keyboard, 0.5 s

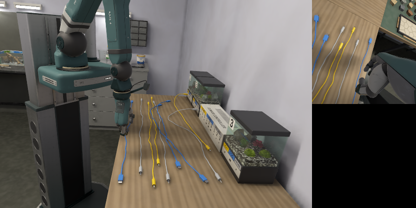R -76 386 738, 23 80 55, -24 59 -77, 13, tips 17 27 106, 17 67 108, 7 44 74. Base. Camera 491, 3 35 94, 100 -8 0

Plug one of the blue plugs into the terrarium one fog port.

B 131 19 16.9
